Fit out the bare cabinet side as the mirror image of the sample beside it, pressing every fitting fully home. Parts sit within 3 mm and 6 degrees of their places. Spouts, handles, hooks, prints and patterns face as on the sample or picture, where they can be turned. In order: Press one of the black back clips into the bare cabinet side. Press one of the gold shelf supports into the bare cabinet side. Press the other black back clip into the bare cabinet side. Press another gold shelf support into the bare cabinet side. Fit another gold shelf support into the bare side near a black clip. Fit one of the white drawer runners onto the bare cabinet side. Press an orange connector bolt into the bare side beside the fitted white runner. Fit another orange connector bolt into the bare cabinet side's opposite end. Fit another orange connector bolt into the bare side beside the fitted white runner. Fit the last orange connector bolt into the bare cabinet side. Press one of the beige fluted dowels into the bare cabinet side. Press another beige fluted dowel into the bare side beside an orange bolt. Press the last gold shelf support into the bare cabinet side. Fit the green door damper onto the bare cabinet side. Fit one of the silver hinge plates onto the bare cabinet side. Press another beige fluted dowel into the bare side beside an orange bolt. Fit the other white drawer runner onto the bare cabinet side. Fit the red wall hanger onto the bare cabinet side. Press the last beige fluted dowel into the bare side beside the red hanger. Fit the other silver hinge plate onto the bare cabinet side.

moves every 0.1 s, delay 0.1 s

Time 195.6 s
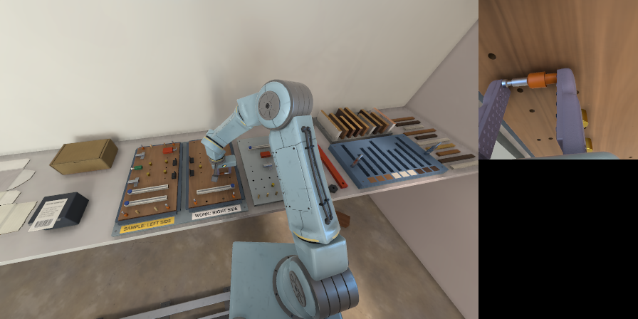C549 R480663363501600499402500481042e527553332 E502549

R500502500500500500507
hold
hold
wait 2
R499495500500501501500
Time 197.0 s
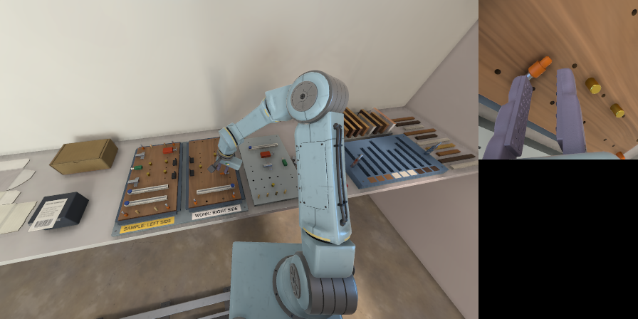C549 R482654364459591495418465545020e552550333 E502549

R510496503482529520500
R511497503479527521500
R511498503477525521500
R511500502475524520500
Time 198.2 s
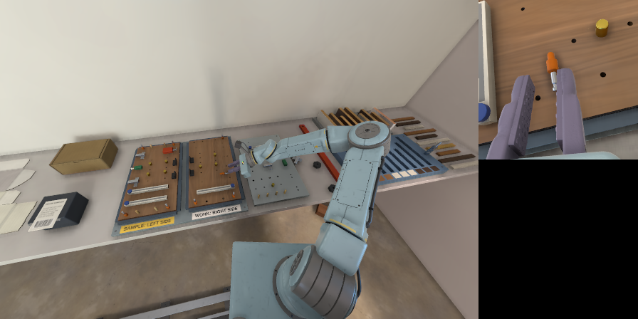C549 R491653366411544492492501600020e601589342 E502549

hold
R497506498500498501492
R495512497500496502500
R493515497500496501500
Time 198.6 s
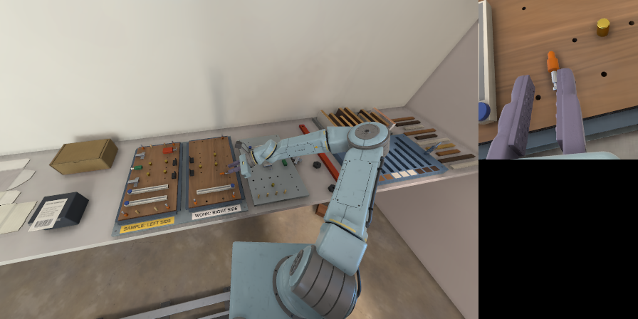C549 R490655366410543490489501599018e600593343 E502549

R493514497500498501500
R494511497
R497508498
R498504498
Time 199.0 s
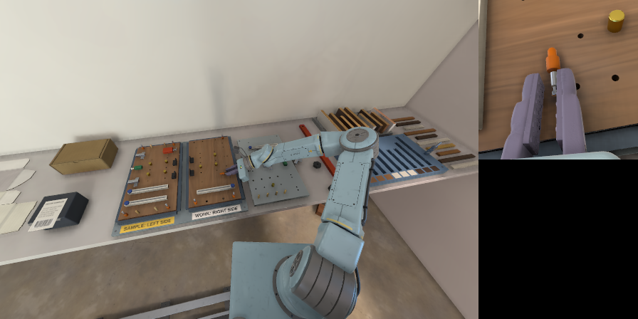C549 R487661365410542488487501599012e599598346 E502549

hold
hold
R500500500500499500487
hold
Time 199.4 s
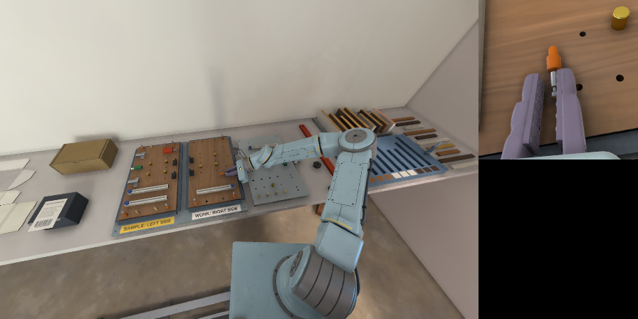C549 R487661364410542487486501599011e599598346 E502549

hold
hold
hold
hold
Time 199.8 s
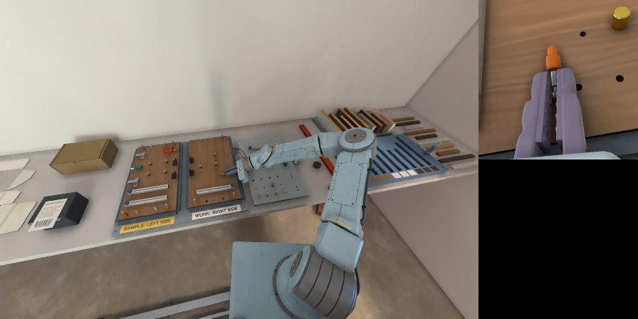C549 R487662364410542487486501599005e599598346 E502549

hold
hold
R500494501501500499500
R499487502504500498500
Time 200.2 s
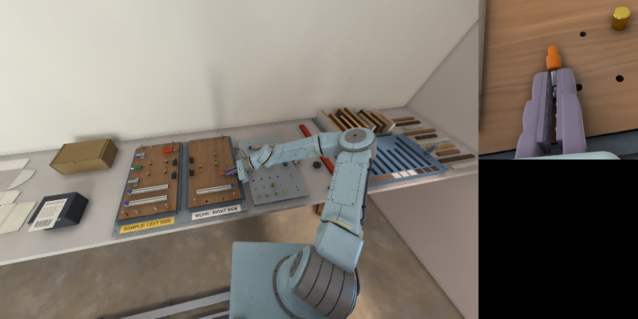C549 R487661364410542487486501599005e598597346 E502549

R495483505511498496500
R490482510518496493500
R483483518525494489500
R477485525528492487500
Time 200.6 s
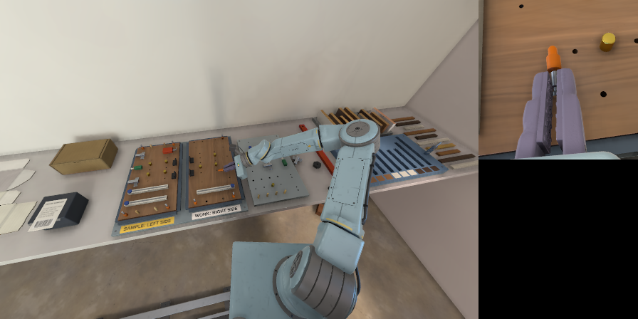C549 R484654368414551493481482597005e590582345 E502549

R474489528529490485500
R473493529528489484500
R473495529527488483500
R472496531526487482500
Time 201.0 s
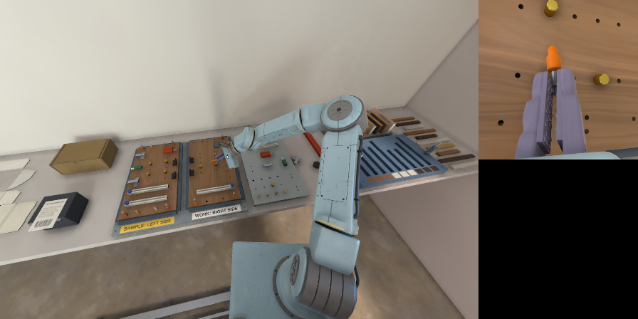C549 R473650380428569506459451577005e564565344 E502549

R472497530525486481500
R473499530524484480500
R473500530522484479500
R473501531520484478500
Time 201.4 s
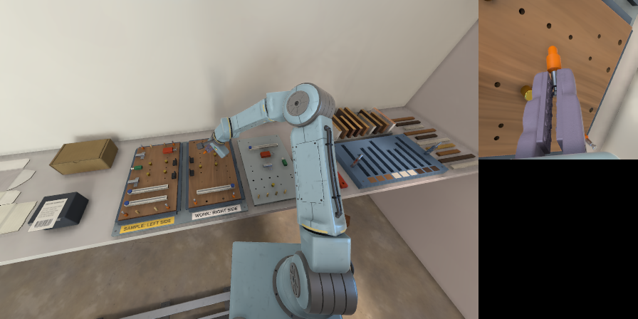C549 R459650395449584521426445539005e535559339 E502549

R473501530518483477500e442512494
R473503531517482476500
R473506531515482475500
R473507529513482475500
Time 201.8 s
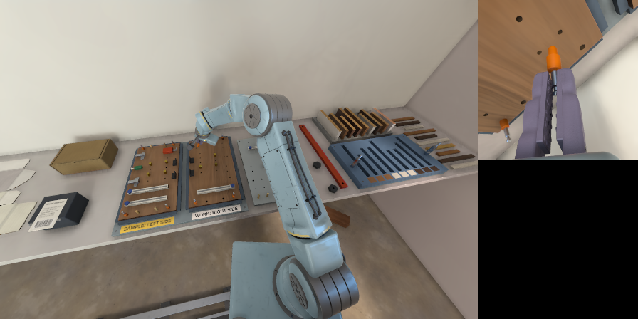C549 R447651408472590533405469504005e512568337 E502549

R477509526511483476500
R483510520508486480500
R490509512504492487500
R496508506502497495500
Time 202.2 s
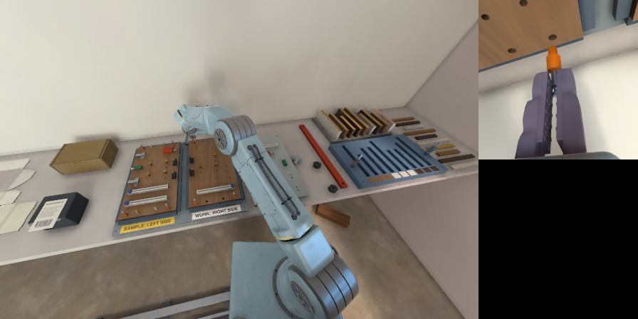C549 R439653416490591540402497481005e496584337 E502549

hold
hold
hold
hold
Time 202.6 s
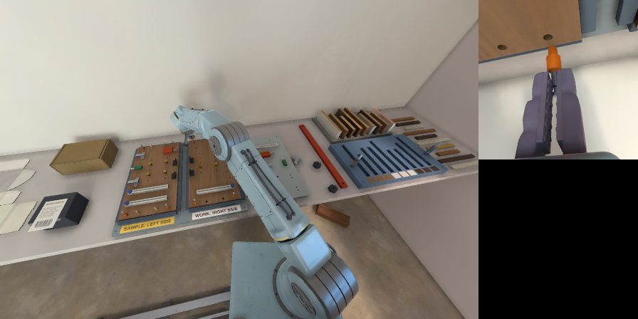C549 R439655417491591541402499480005e496585337 E502549

hold
hold
hold
R501501500
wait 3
R500503500500500499500
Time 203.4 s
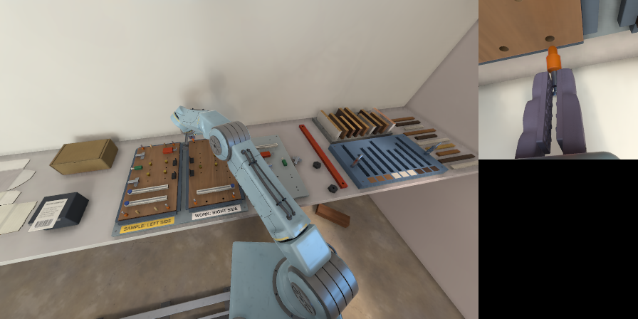C549 R439655417491591541402499480005e496585338 E502549

R501506501
R501506501
R501504500
R500503500
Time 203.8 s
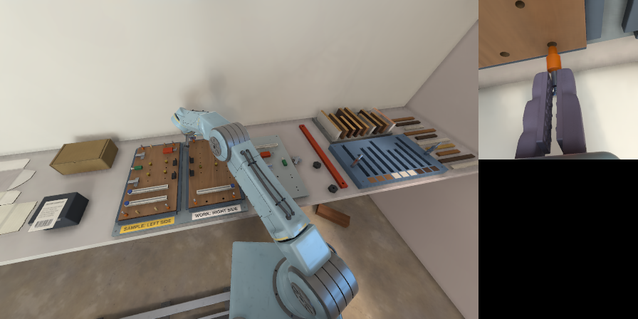C549 R440657417492591541402500480005e496586338 E502549

R500503500
R500504500
R500507499
R500510499499500499500
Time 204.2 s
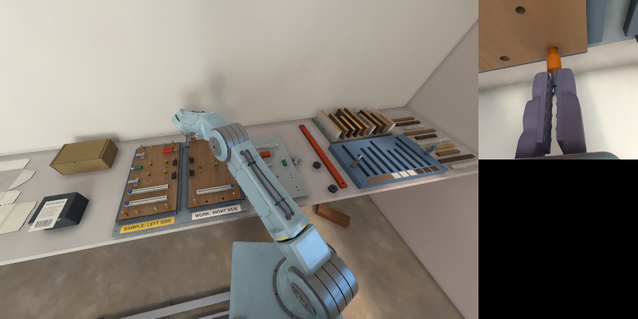C549 R440658417492591541402500480005e495586338 E502549

R500512499498500499500
R500511499
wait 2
R500512499
R500514499
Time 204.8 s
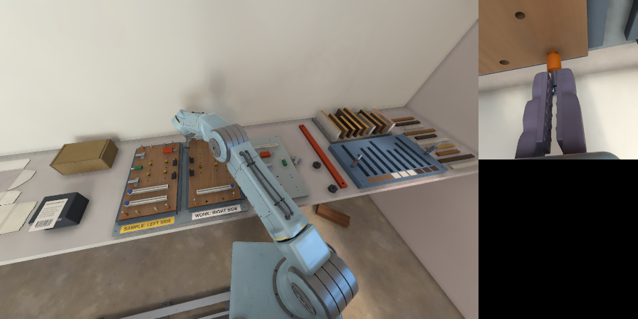C549 R439659418492591541402500480005e495587338 E502549

R501520499497500499500
R501524498
R501529498496501499500
R501533498495501498500
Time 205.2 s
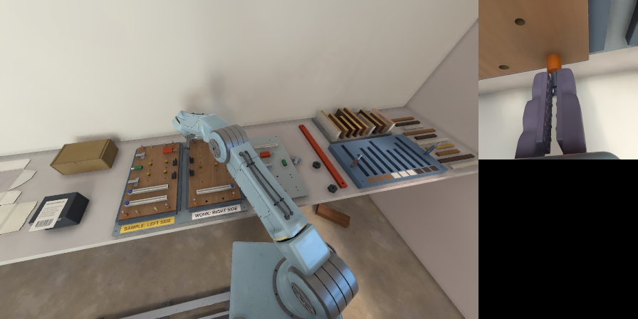C549 R439661418492591541402500480006e494589339 E502549

R501530498495500498500
hold
hold
R500515499498500500500
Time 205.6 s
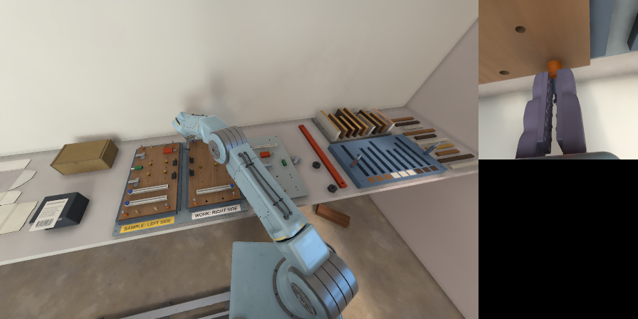C549 R439662418493591541402501481005e494590339 E502549

R500503500499500500500
R500500500500500500500
R500500500500500500510
R500500500500500500507
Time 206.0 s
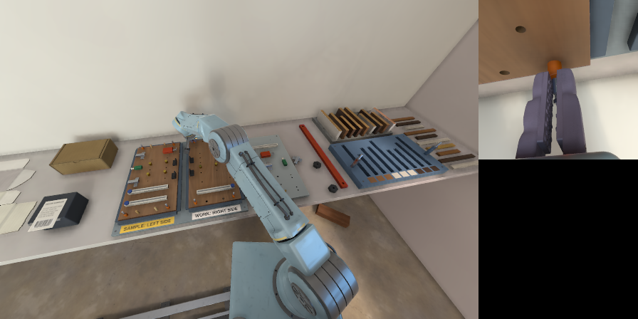C549 R440661417492591541402501481009e495588338 E502549

hold
hold
hold
hold
R499492500500500500509
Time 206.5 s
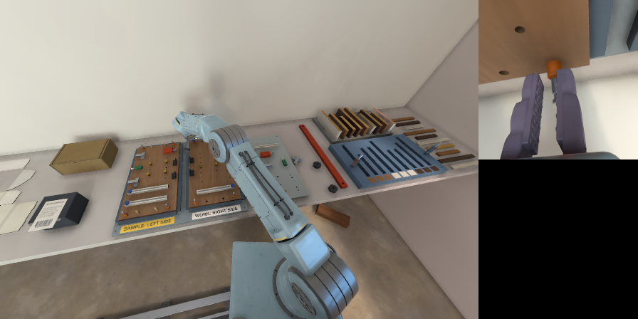C549 R440661417492591541402501481013e495588338 E502549

R499483499
R503475495499500500500
R510475489497500500500
R521479479495500499500
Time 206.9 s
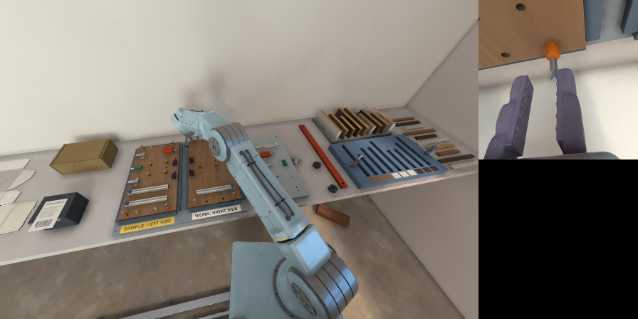C549 R440654416492591540402500481022e497580336 E502549

R530485470494500499500
R536489463493500499500e531454487
R542492458492500498500e534455485
R545495454492500498500
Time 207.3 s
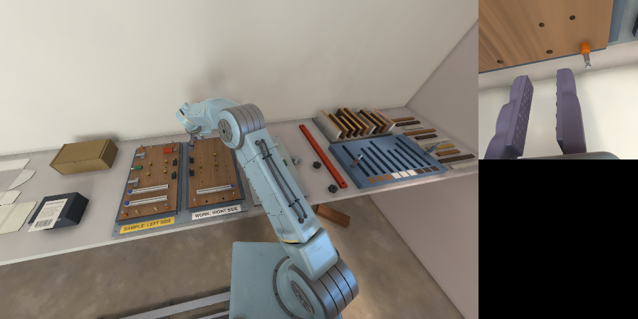C549 R456646400494595530402500481022e509560331 E502549

R546497451492500498500
R546499452491500498500
R547501452491500498500
R547502452491500498500
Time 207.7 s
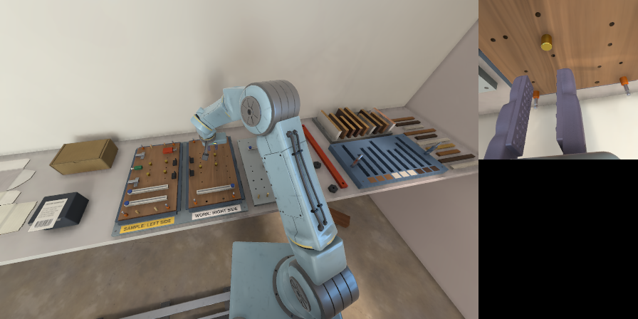C549 R477646379497598518402500481022e523545322 E502549

R546503452491500498500
R547504452491500498500
R547505452491500498500
R546507453491500498500
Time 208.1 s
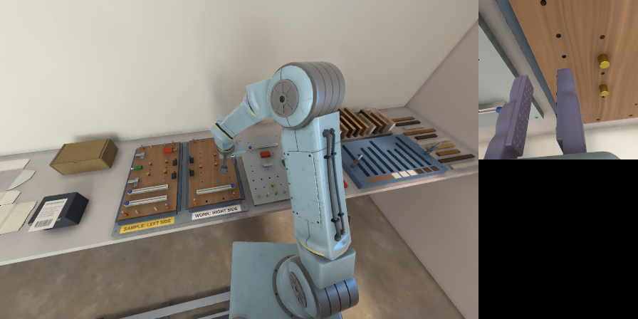C549 R497647358499600506402500481022e535535313 E502549

R545509454491500498500
R544512455492500498500
R539514460493499499500
R531514469494500499500
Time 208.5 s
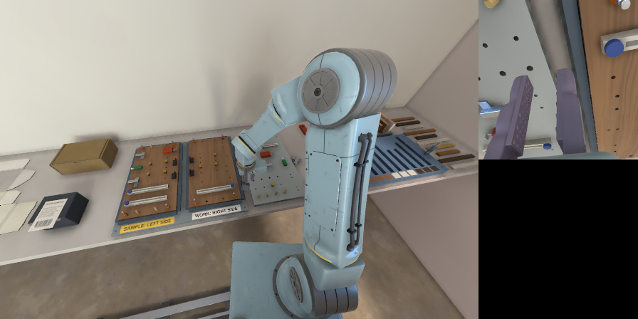C549 R516651339501600495402500481022e543531307 E502549

R521513480496500499500
R510509489
R504504495
R501501499
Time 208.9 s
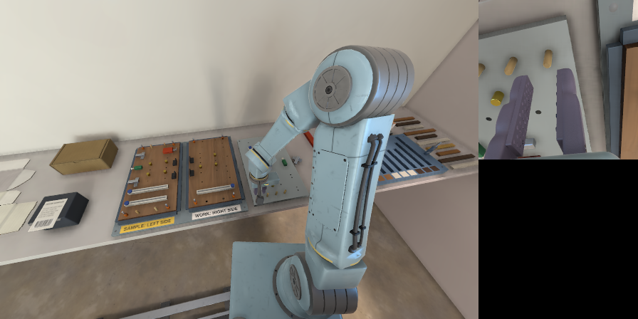C549 R522655333502600491402500481022e545531308 E502549

hold
hold
hold
R501508503499500500492
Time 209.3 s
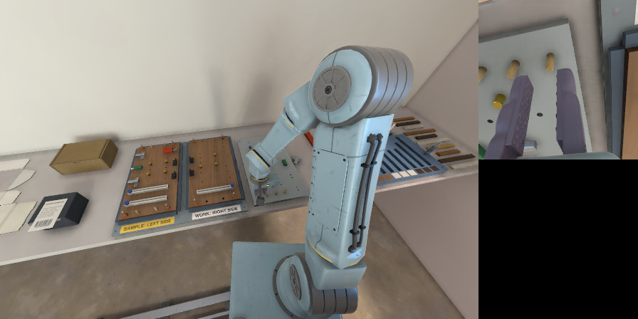C549 R522655333502600491402500481022e544531308 E502549

R502515506
R502519505
R501519502
R502515500
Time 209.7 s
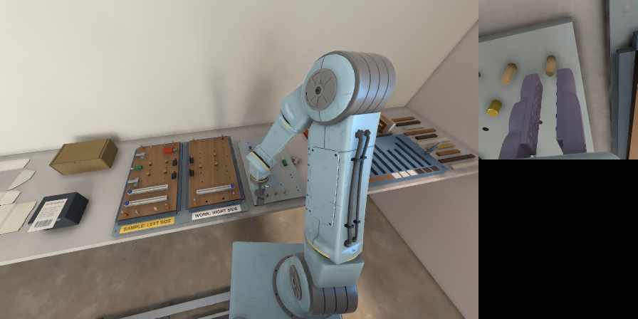C549 R522662335502599490402500481014e542536316 E502549

R502510500
hold
hold
R501500500
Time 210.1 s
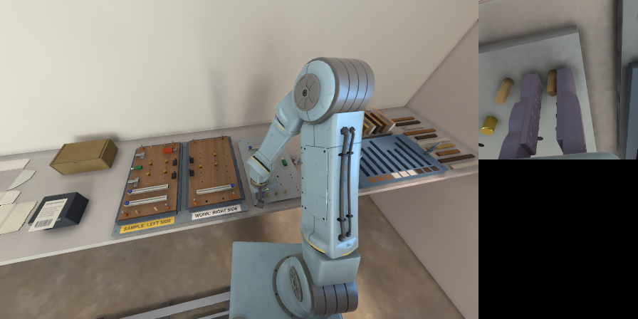C549 R523665334502599490402500481014e541538318 E502549

R501500500500500500486
hold
hold
hold
